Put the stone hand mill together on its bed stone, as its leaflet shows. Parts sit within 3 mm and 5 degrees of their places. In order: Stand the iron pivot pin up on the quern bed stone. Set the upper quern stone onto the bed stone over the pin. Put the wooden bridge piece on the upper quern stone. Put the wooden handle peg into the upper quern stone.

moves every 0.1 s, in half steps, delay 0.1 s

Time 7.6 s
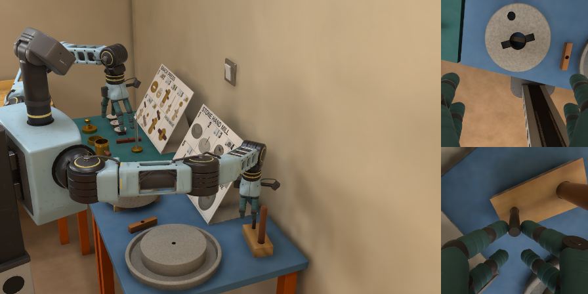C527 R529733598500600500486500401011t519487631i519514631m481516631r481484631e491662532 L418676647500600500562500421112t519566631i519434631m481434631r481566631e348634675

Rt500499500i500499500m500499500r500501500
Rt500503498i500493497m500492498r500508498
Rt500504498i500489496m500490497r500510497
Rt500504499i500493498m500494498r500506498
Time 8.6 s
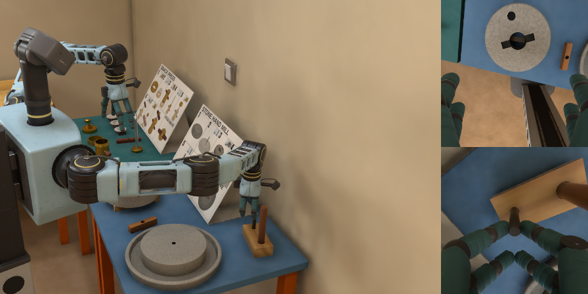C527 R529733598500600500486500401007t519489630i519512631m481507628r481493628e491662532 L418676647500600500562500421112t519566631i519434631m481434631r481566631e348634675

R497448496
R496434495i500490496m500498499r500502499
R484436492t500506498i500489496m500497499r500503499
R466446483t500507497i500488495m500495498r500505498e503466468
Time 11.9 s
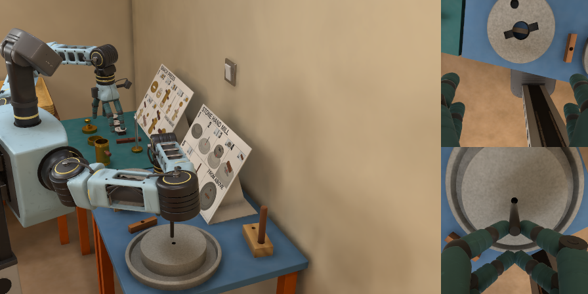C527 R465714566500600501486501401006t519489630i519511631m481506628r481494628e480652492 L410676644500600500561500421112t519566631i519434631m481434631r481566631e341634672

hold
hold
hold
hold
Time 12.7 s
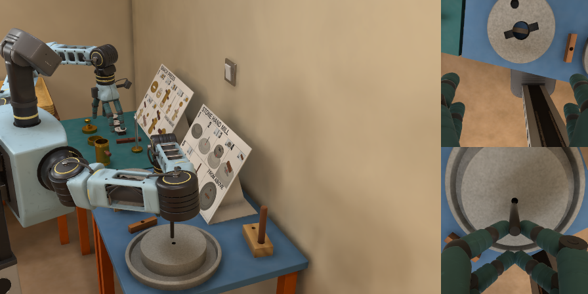C527 R465715567500600500486500401006t519489630i519511631m481506628r481494628e481653492 L411676644500600500561500421112t519566631i519434631m481434631r481566631e341634672

hold
R498504499500500500500
hold
hold
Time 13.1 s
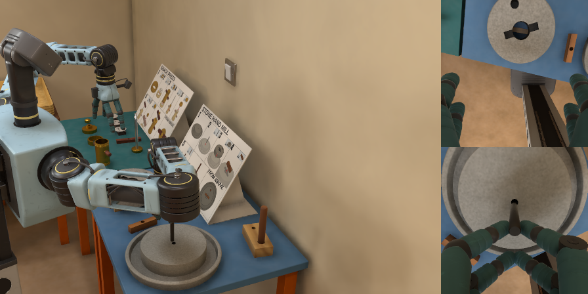C527 R465717566500600500486500401006t519489630i519511631m481506628r481494628e481653492 L411676644500600500561500421112t519566631i519434631m481434631r481566631e341634672

hold
R501500498498500499500
R504502497
R505504498496500498500
R503506499
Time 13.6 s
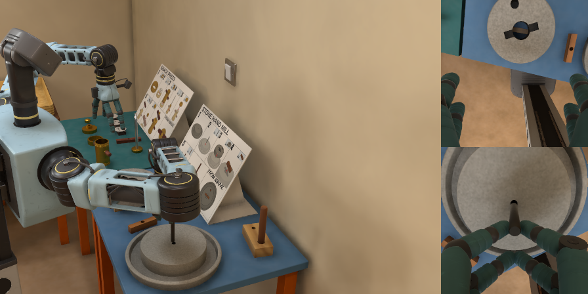C527 R466718566500600499486499401006t519489630i519511631m481506628r481494628e481653492 L411676644500600500561500421112t519566631i519434631m481434631r481566631e341634672

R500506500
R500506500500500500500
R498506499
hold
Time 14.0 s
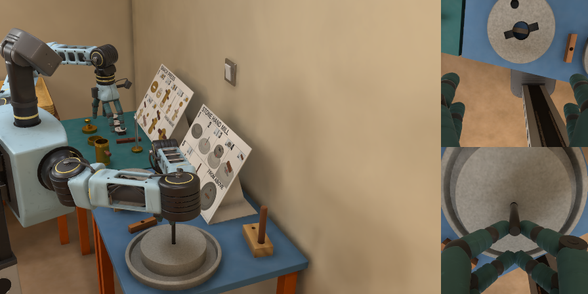C527 R466719567500600498486498401000t519492630i519508630m481506628r481494628e481654493 L411676644500600500561500421112t519566631i519434631m481434631r481566631e341634672

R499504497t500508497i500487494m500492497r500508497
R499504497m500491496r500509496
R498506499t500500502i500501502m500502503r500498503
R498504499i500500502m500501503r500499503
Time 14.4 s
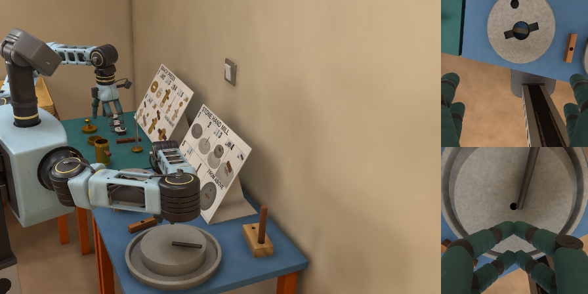C527 R466720566500600498486498401000t519493630i519506629m481506629r481494629e481654493 L411676644500600500561500421112t519566631i519434631m481434631r481566631e341634672

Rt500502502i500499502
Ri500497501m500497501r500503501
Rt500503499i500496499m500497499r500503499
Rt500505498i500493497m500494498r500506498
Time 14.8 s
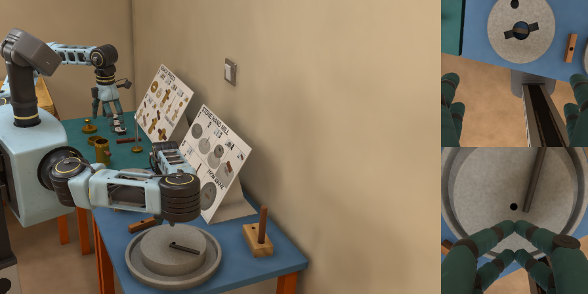C527 R466721566500600498486498401000t519494632i519507632m481507631r481493631e481654493 L411676644500600500561500421112t519566631i519434631m481434631r481566631e341634672

Ri500493497m500494498r500506498
R496502498502502501500t500505498m500494498r500506498
R493508496502506505500
R489518495505512512500
R482534491508522520500t500504498
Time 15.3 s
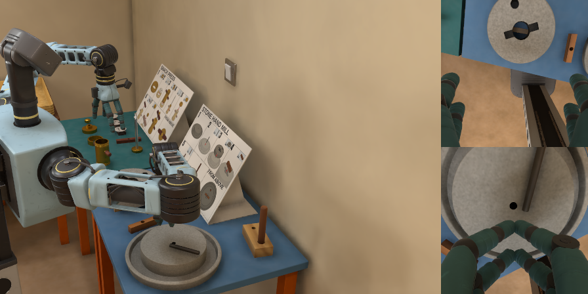C527 R466722566498600500483499401000t519494631i519506632m481506631r481494631e481655492 L411676644500600500561500421112t519566631i519434631m481434631r481566631e341634672

R476550490509530527500i500494497
R477560488509530527500
R480560490507524522500t500503498m500495497r500505497
R488550494504514513500i500495497
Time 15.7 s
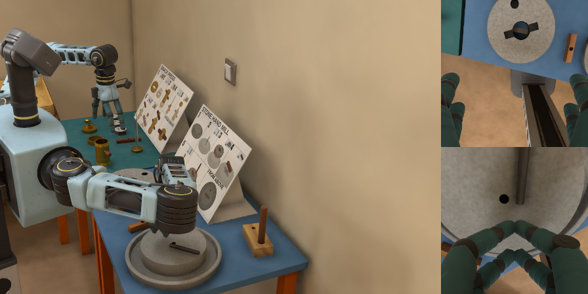C527 R462731565483598506467500405000t519494631i519506631m481506631r481494631e479660487 L411676644500600500561500421112t519566631i519434631m481434631r481566631e341634672

R493536496
R498518499502502501500i500495498
R498508499t500503499i500495498m500496498r500504498
hold
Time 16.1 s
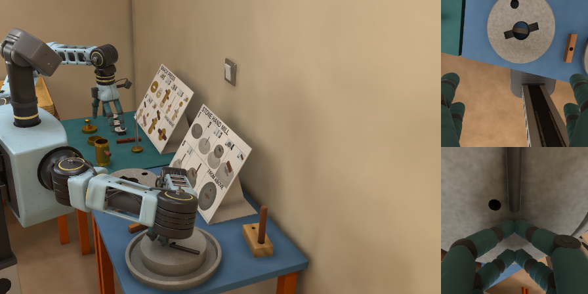C527 R461736564480598507465500406000t519494631i519506631m481506631r481494631e479662487 L411676644500600500561500421112t519566631i519434631m481434631r481566631e341634672

Ri500495498
Rt500505498i500492497m500492497r500508497
hold
Rm500493497
Rt500505498m500493497
Rt500506497i500490496m500491496r500509496
Rt500508497i500489495m500490495r500510495
Rt500509496i500487494m500488494r500512494
Rt500510496i500485493m500486494r500514494
Rt500511495i500483492m500485493r500515493
R500500500t500510495i500484492
R504500500t500503499i500494498m500495498r500504498
R510500498t500502499i500495498m500497498r500503498
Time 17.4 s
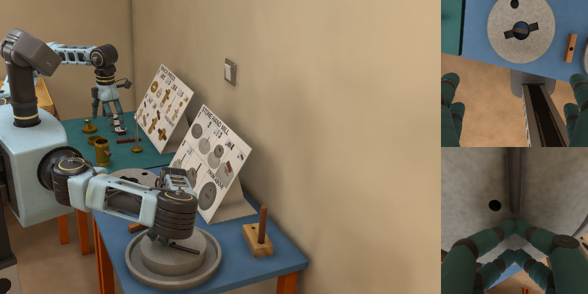C527 R461736564481598507465500406000t519495631i519506631m481506631r481494631e479661487 L411676644500600500561500421112t519566631i519434631m481434631r481566631e341634672

R516500495i500496498
R521502490
R523500490t500505497i500492496m500493496r500507496
R523500490t500506497i500490495m500491496r500509496
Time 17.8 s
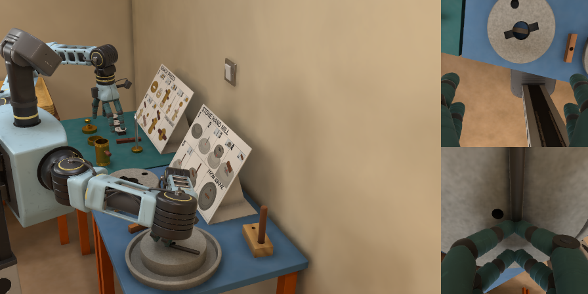C527 R464736564481598507465500406000t519494631i519506631m481506631r481494631e479661486 L411676644500600500561500421112t519566631i519434631m481434631r481566631e341634672

R523500490t500507497i500489495m500490496r500510496
R523500490t500508497i500488494m500488495r500511495
R521500490t500509496i500486493m500487494r500513494
R518500491t500510495i500485492m500486493r500514493
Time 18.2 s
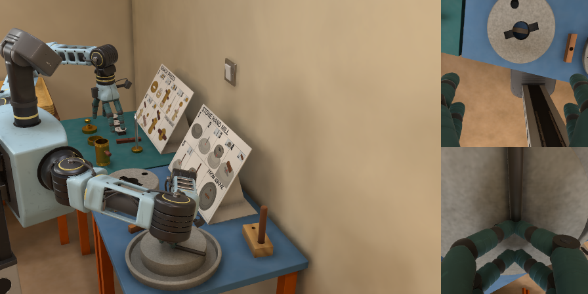C527 R469736562480598507465500406000t519495631i519506631m481505630r481494630e478662484 L411676644500600500561500421112t519566631i519434631m481434631r481566631e341634672

R512498495t500511495i500484492m500485493r500515493
R503496499i500483492m500484492r500516492
R497484501503500504500t500511495
R496472500504500509500
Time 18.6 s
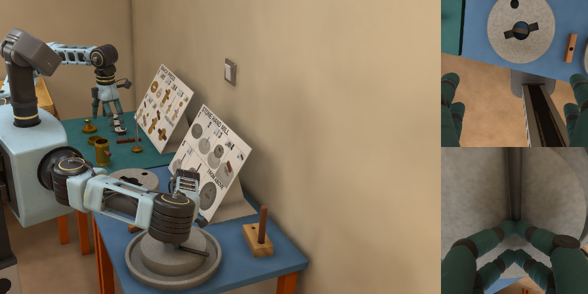C527 R470736561481598507465500406000t519495631i519506631m481505631r481494631e477661484 L411676644500600500561500421112t519566631i519434631m481434631r481566631e341634672

R498472499503500511500
hold
Ri500483491
R498498499t500507497i500489494m500490495r500510495
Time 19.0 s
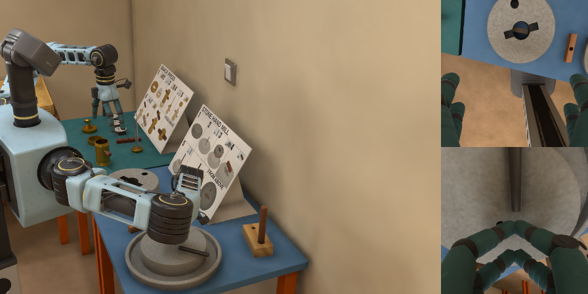C527 R470732561476597509465500406000t519495631i519506631m481505631r481494631e477661482 L411676644500600500561500421112t519566631i519434631m481434631r481566631e341634672

Rt500503499i500495498m500496498r500504498
Rt500502499m500497498
R498490499t500498499i500499498m500501499r500500499
R500478500t500488501i500511500m500511501r500489501
R505464498501500503500t500479500i500521500m500521500r500479500
